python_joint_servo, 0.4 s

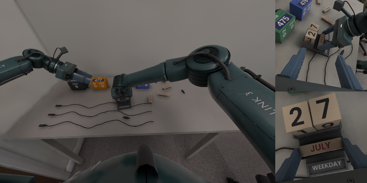R joints 102 -10 -120 74 -99 53 -102, 527 126 56, 46 12 -88, 25 -97 0, 77. L joints 89 71 -87 86 -40 67 -61, 507 292 207, 21 -79 -58, -94 -33 12, 57. Torso joints 321. Base. Camera 113 5 477, 75 5 -66, 7 -100 0
right.servo_j([1.773, -0.181, -2.098, 1.290, -1.730, 0.933, -1.780])
right.gripper.move(0.077)
left.servo_j([1.559, 1.241, -1.521, 1.507, -0.702, 1.176, -1.071])
left.gripper.move(0.057)
torso.move(0.321)
base.move(0.000, 0.000, 0.000)

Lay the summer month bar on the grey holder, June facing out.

right.servo_j([1.760, -0.160, -2.113, 1.391, -1.959, 0.922, -1.577])
right.gripper.move(0.066)
left.servo_j([1.557, 1.241, -1.521, 1.506, -0.702, 1.175, -1.072])
